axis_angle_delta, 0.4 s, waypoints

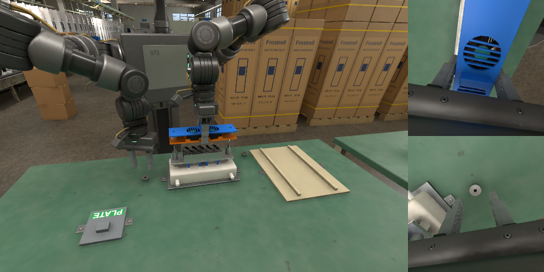R 370 -209 70, 0 0 -100, -58 -82 0, 44. L 436 -13 169, 0 0 -100, -95 30 0, 57. Base. Camera 920 -281 472, -76 43 -48, 48 88 2

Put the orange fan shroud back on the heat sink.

right position: 0.0 0.0 0.0; rotation: -0.07 -0.56 -0.82 0.2
left position: 0.0 0.0 -1.9; rotation: 0.62 0.16 -0.77 0.5; gripper: 4.7
base: 0.0 0.0 0.0
